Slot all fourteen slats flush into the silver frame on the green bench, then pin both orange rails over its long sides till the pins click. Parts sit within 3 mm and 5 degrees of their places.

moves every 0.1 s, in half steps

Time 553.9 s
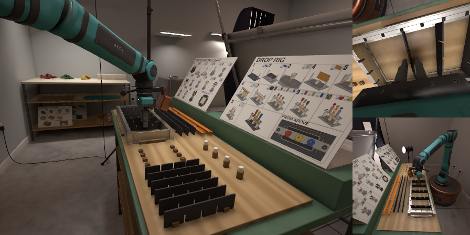C516 R468567442500600500463500593020

R514434460
R527444427
R538464399
R542480390
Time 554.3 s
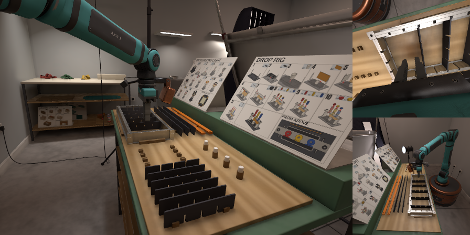C516 R472557432500600500463500593020

R543492386
R544496384
R544498384
R544498384
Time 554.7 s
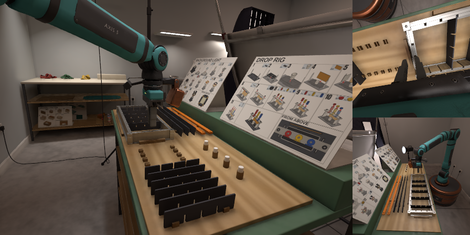C516 R480557411500600501463499593020

R544498384
R547498383
R545498382
R544498384
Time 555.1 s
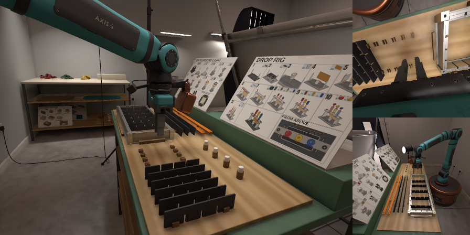C516 R489557390500600501463499593020

R544500384
R545502387
R541510396
R536514411498500499500
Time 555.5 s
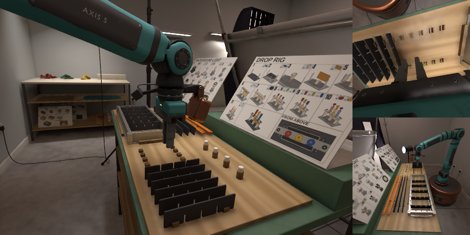C516 R497557370500600501463499593020

R524522434
R516524459
R506518481
hold
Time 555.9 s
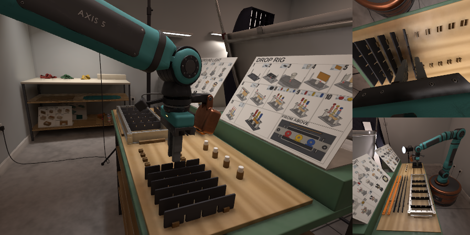C516 R500562360500600500463500593020

hold
hold
hold
hold
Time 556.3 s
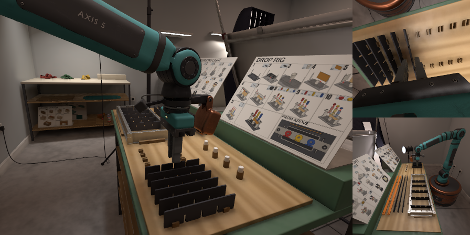C516 R500562360500600500463500593020

hold
hold
R499512502
R499524502
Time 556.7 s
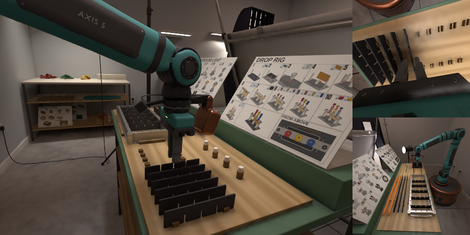C516 R500562361500600500463500593020

R499532502
R498528499
R498518499
hold
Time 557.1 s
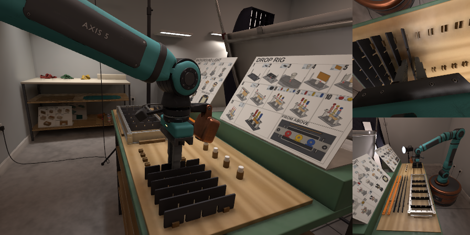C516 R500568361500600500463500593020

hold
R498498499500500500480
hold
hold
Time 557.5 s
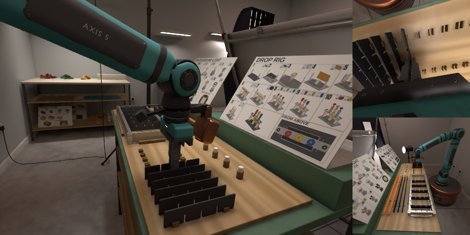C516 R500568361500600500463500593002

hold
hold
hold
R498472499
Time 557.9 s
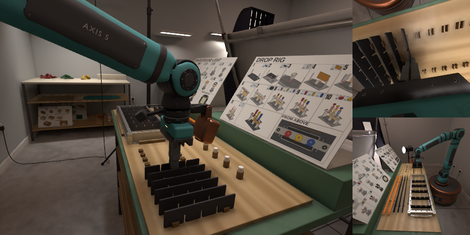C516 R500568361500600500463500593002

R497446501
R491422516
R483418536
R473434569501500498500
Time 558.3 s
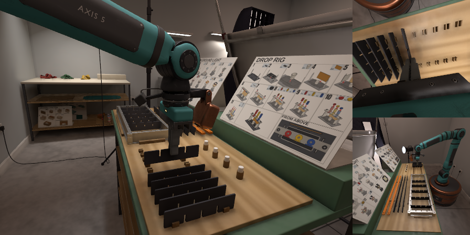C516 R499557364500600500463500593002

R464456591
R458480606501500498500
R455492609503500499500
R454498611
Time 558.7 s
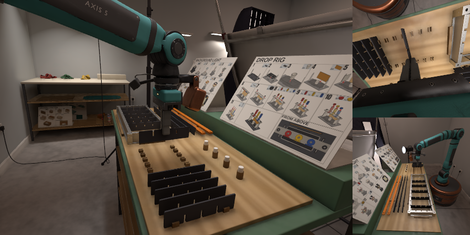C516 R493551379501600500463501593002

R454498611503500497500
R456500612
R456500612
R455502609503500499500
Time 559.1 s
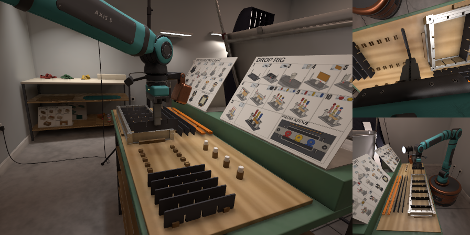C516 R484551402503600501463501593002

R455502607
R459506598503500499500
R466512586503500499500
R476520561
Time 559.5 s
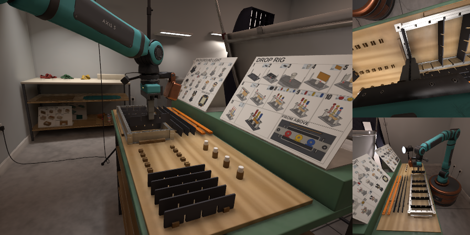C516 R477552419504600501463500593002

R483520536
R491514516
hold
hold
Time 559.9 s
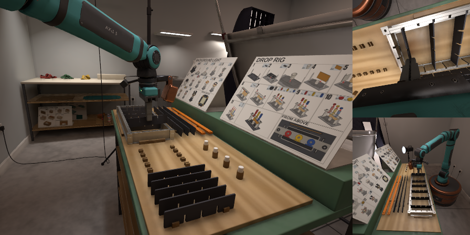C516 R475556426504600502463500593002

hold
hold
hold
R500498496
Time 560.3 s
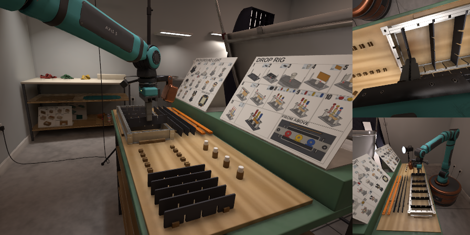C516 R475556426504600502463500593002

hold
hold
hold
R501500498
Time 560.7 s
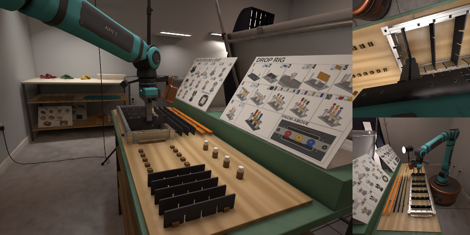C516 R475556426504600502463500593002

R501504498501500498500
R499508497
R499510497
R495506496
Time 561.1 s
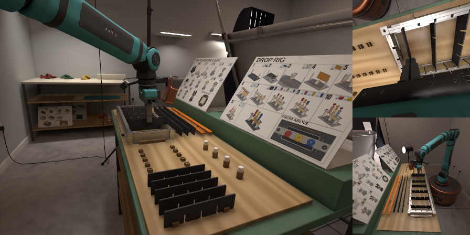C516 R475558426505600502463500593002

R496504494
R495502496499500504500
R499504497497500507500
R501510498496500509500
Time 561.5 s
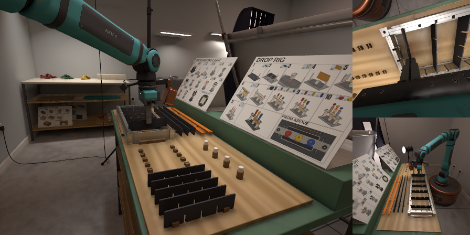C516 R474559425503600501463500593002

R503516499
R501518498
R501520498499500502500
R499522497
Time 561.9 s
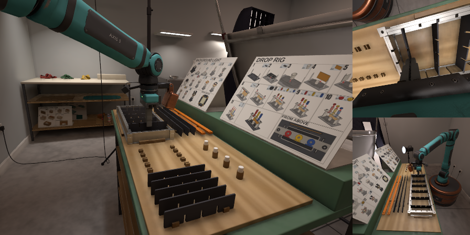C516 R475562426500600500463500593002

R501526498
R499524497
R499518497
R499508497
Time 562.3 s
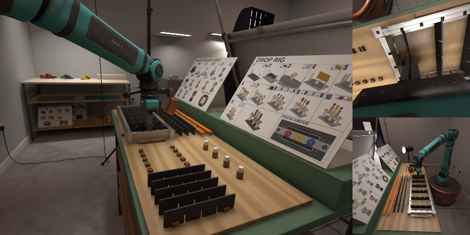C516 R475567426500600500463500593002

hold
hold
R501502498500500500518
hold
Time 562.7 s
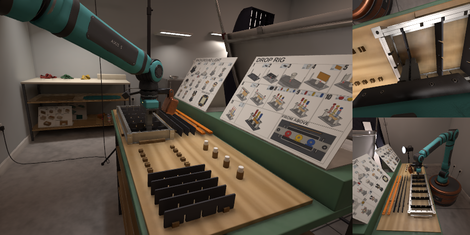C516 R475567426500600500463500593005

hold
hold
hold
R499496497
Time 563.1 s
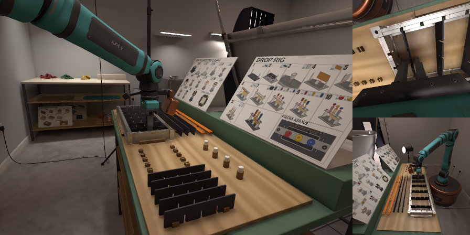C516 R475568426500600500463500593020

hold
hold
R500470500
R501444503500502500500
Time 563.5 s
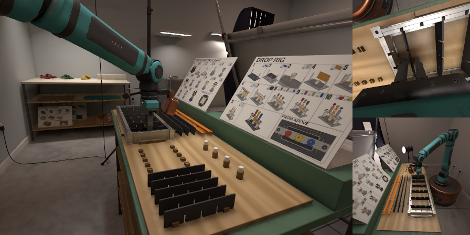C516 R475567426500600500463500593020

R503438519501514498500
R508452533500528500500
R513472547500538500500
R514482550500544500500
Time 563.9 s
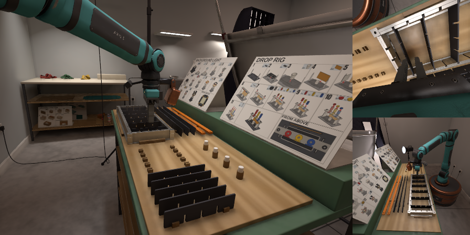C516 R476558431500600500477500597020

R513490550500544500500
R512492551500544500500
R513496551500544500500
R513496552502546500500
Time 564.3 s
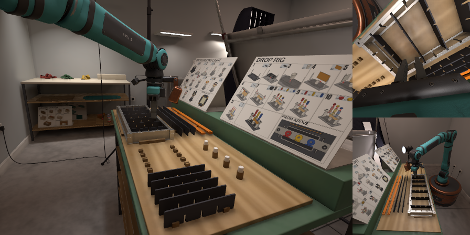C516 R479556441500600500505500600020

R513498551502546500500
R512496551502544500500
R512498551500544500500
R512498551500544500500
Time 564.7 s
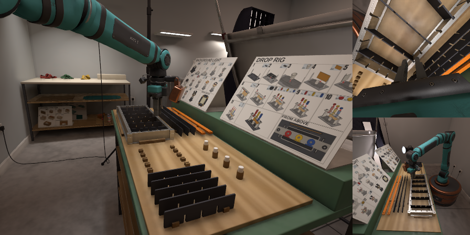C516 R481556451500600500533500594020

R512498551500544500500
R514498551500544500500
R514498552500544500500
R514498553500544500500
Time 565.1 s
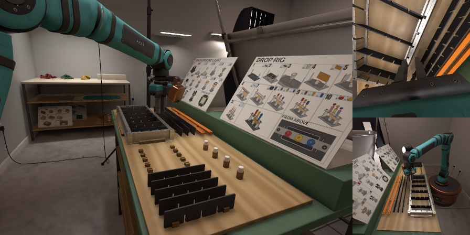C516 R484557461500600500559500581020

R513500552500544500500
R513502549500544500500
R512504550501544499500
R513506549503544500500
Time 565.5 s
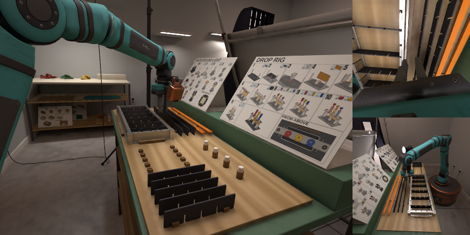C516 R486557471500600499579500561020

R510510546502542501500
R511514538500536500500
R507516527500528500500
R504516515500518500500
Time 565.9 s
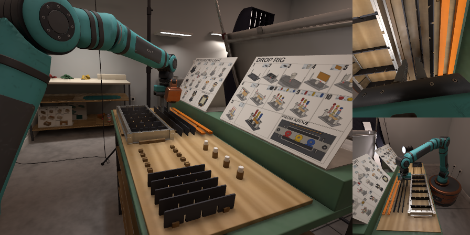C516 R488560478500600500591500541020

hold
R500502500
hold
hold
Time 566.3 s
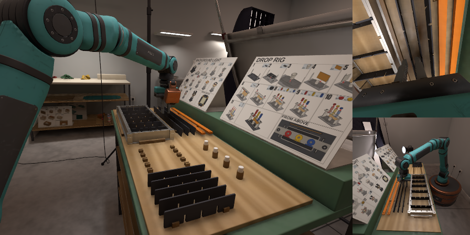C516 R488562479500600500593500537020

R499510497
R499522497
R499530497501502498500
R499528497
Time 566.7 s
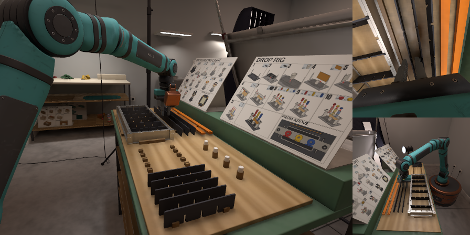C516 R488566479500600500593500537020

R499518497
hold
hold
R499496497502500501480
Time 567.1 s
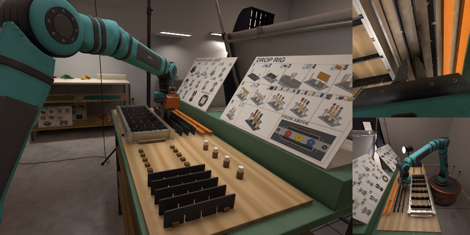C516 R488568479501600500593500536020

hold
hold
hold
hold
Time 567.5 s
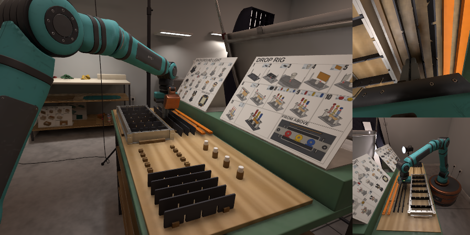C516 R488568479500600500593500537002

hold
R499468497
R495442496500500500500
R475418488
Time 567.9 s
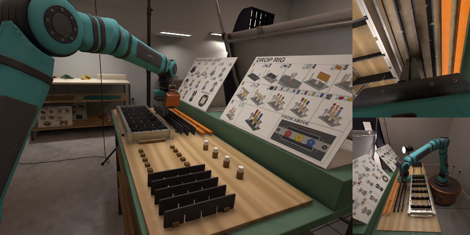C516 R488564479500600500593500536002

R449416478
R419434466
R399462456
R385486453
